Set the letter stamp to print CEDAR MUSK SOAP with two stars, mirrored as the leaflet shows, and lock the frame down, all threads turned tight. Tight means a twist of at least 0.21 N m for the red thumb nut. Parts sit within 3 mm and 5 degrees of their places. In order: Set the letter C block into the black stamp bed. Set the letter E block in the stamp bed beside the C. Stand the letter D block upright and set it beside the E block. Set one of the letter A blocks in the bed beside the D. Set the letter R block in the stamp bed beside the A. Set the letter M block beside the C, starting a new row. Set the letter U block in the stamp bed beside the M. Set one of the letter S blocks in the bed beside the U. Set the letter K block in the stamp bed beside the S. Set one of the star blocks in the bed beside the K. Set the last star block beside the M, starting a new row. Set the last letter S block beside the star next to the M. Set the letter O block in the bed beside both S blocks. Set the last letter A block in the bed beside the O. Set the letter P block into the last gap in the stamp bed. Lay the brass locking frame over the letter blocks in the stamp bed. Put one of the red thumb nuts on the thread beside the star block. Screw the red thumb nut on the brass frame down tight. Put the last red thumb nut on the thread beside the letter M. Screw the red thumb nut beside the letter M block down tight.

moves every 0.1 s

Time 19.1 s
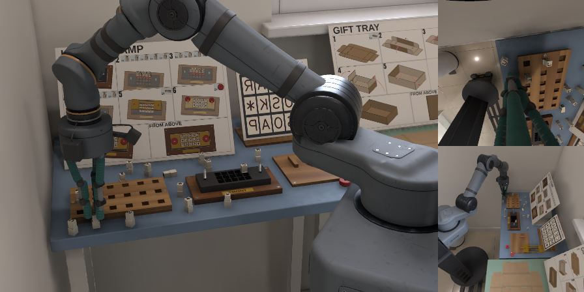C525 R434655505500600500425500566014e484551489

R510464505500509500500
R520467511500515499500
R537478521500523499500
R550490529499531499500
R557497533499537499500
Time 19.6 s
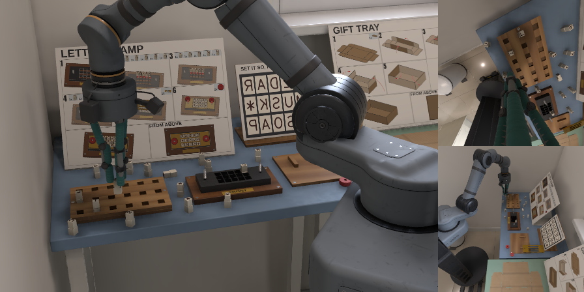C525 R449640513500600500453500588013e498539492

R559499535499540499500e539486520
R559500534500542499500e539488520
R559500534500543498500
R559500534500542498500
R558501535500540499500
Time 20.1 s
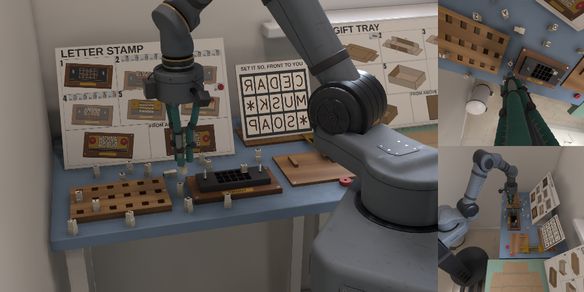C525 R481640533501600500529500596013e518532503

R558502535501536499500
R556503533501530499500
R544509525500521499500
R529514517500513499500
R514515509
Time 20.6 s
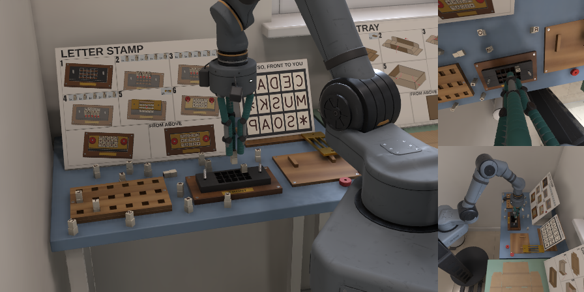C525 R506644548501600499571500570013e532531512

R503512503
R499506500
hold
hold
R500500500
R500502499
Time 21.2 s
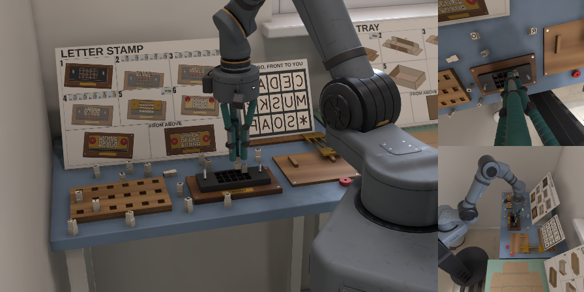C525 R507647549502600500571499570013e531532514

R500504498
R500505498
R500505499
R500504500
R500504500
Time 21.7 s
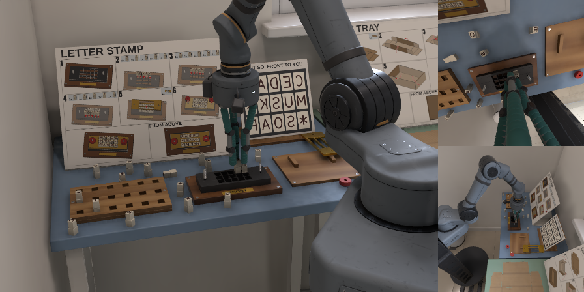C525 R507649549502600500571499570013e530533515

R500505500
R500505500
hold
hold
hold
R500500500500500500512
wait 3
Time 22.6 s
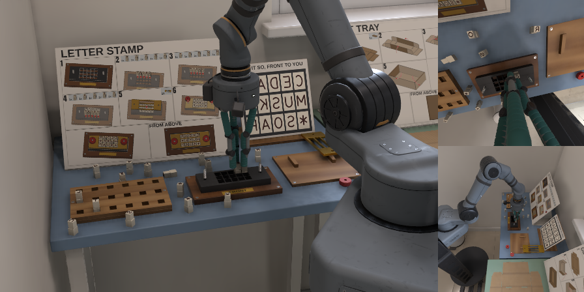C525 R507651548502600500571499570013e530534515

hold
hold
hold
hold
hold
hold
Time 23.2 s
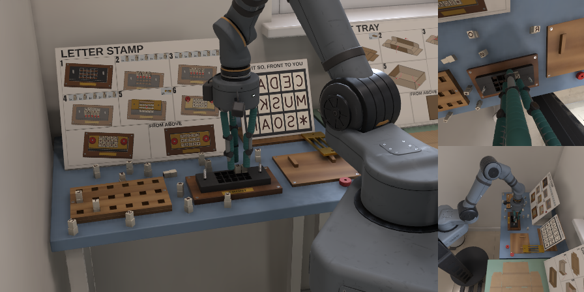C525 R507651548502600500571499570026e530534515

R498496501
R496489501500498500500
R484486505500493500500
R466489510500486501500
R450495515500478501500
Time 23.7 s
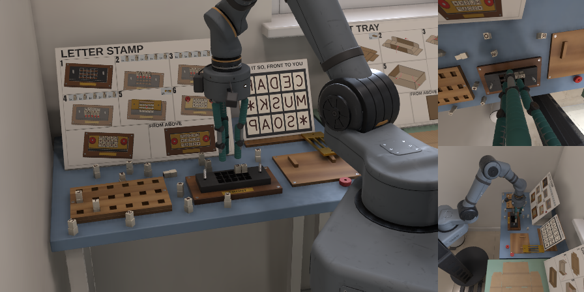C525 R502647550502600500566499575026e527534515

R443499517500472501500
R446503516500473501505
R456507514501478501500
R467513511501483501500
R478520509501488501500
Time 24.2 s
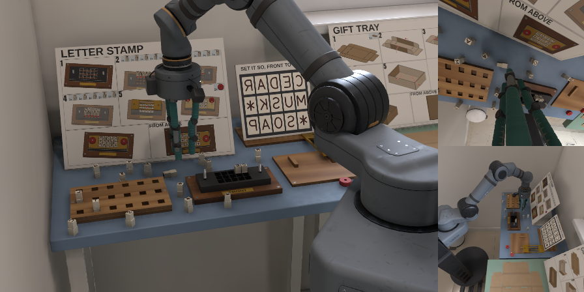C525 R474649558501600499524500597031e510548520

R487522506501493501500
R494516502501497501500
R499508500501499501500
R501503500
hold
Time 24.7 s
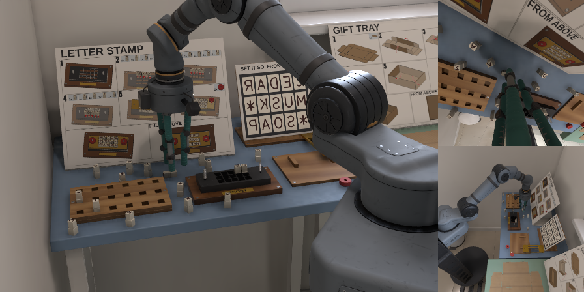C525 R470656559500600500517500598031e506553521

hold
hold
R501502501500499500500
R501504502500498500500
R501507502
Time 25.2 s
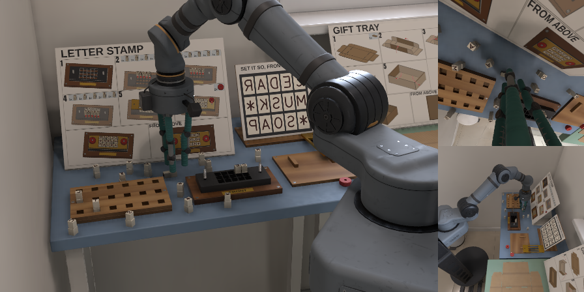C525 R471658560500600500516500599031e507554522

R500508501
R500509500
R500509500
R500507499
R500503500
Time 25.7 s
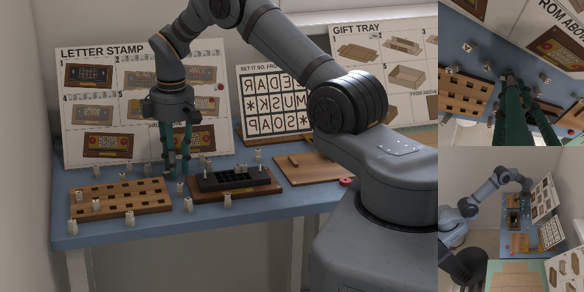C525 R471662559500600500516500599031e506556523

R500501500
R500500500500500500469
R500500500
hold
hold
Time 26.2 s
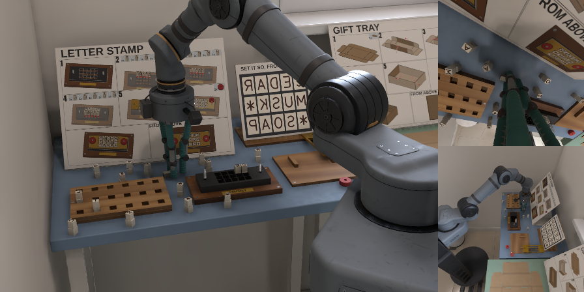C525 R471662560500600500516500599019e506556523

hold
hold
hold
hold
hold
hold
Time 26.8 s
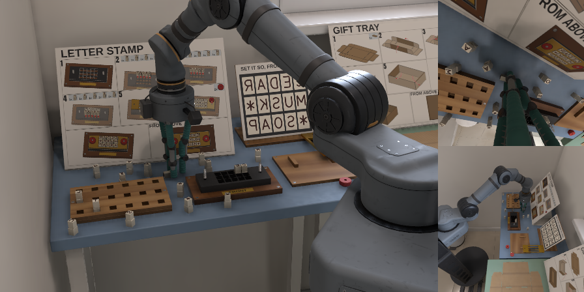C525 R471662560500600500516500599018e506556523

R501496503500488500500
R501492506500475500500
R502494509500464500500
R503499510500458500500
R502505508500468500500
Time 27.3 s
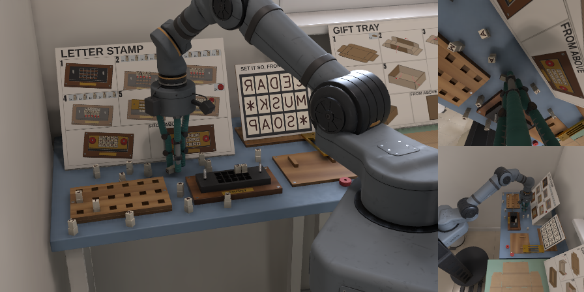C525 R472660563500600500467500594018e507557525

R501507504500483500500
R500505501501493500500
hold
hold
hold
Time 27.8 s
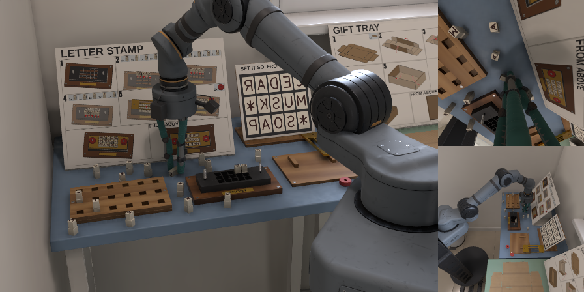C525 R472662564500600501452499588018e507559525

R500500500499500500510
hold
hold
hold
hold
hold
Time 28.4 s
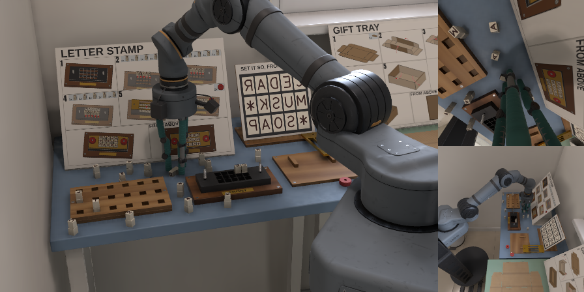C525 R472662564500600500452500588028e507559526

R500499500501500500500
R500493500502500499500
R500486499504500497500
R499486498509500494500
R499490497513500492500
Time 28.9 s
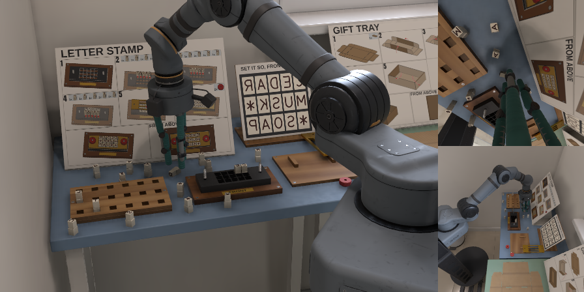C525 R472657564505599510452494587028e506555522

R498493497515500490500
R498494497515500490500
R497495496515500490500
R497496495515500490500
R497498494515501490500
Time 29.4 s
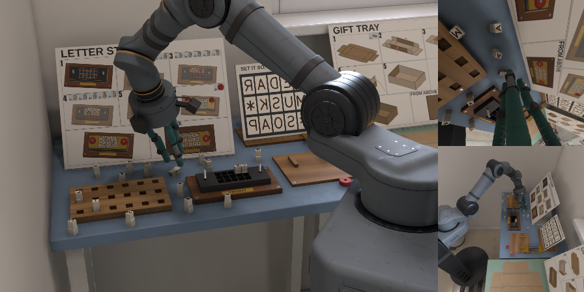C525 R470654562522590537449478583028e496552509

R496499494515501490500
R496500494515500490500
R495501493515500490500
R495502492515500490500e476522480
R494502492514500491500e479525482
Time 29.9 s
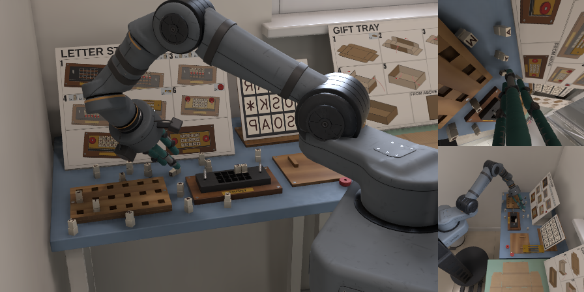C525 R468655558536572560445465576028e483560498

R497504494511500493500e483521486
R498505496507500496500
hold
hold
hold
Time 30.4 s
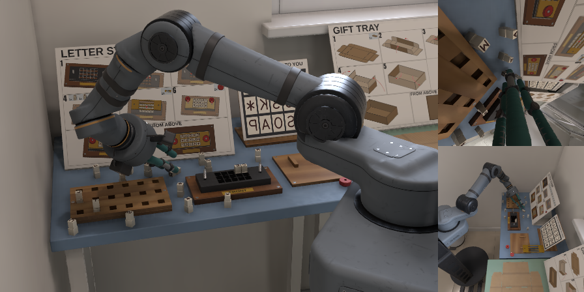C525 R467656556539564566443461572028e478566494

hold
R499503499
R499505498500501500500
R500507500
R502507504
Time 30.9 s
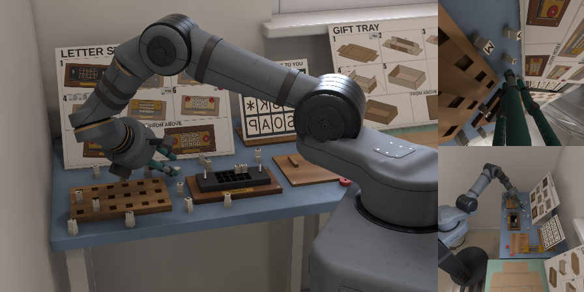C525 R467658556540564565443461573028e477568494

R504507506
R504506506
R502504503
R501503502500500500472
hold
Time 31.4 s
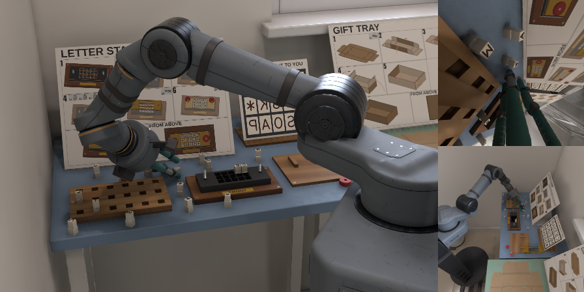C525 R468661558540564565444461573026e478570496

R500502501
R500501500
hold
hold
hold
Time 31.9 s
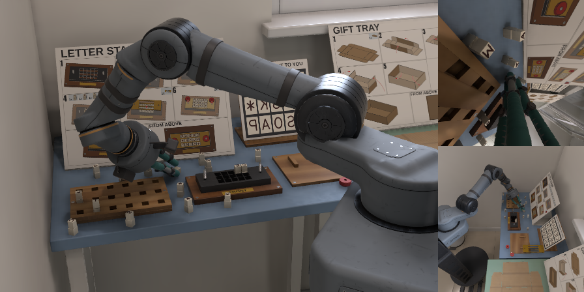C525 R468661558540564565443461573014e478570496

R500494500499500501500
R500488500497501503500
R501488501493501507500
R502492501490502512500
R502495501489502514500
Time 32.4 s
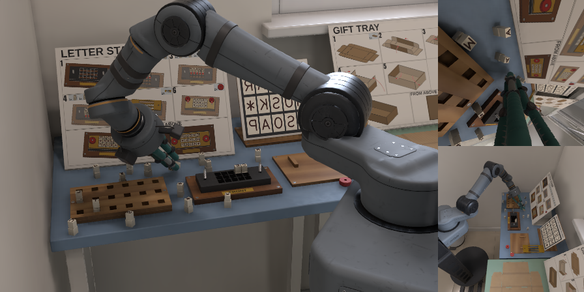C525 R469656559532576557450463578013e484561499

R502496501489502514500
R501496501488503514500
R501496502488503514500
R502496502488503513500
R501496502488502513500
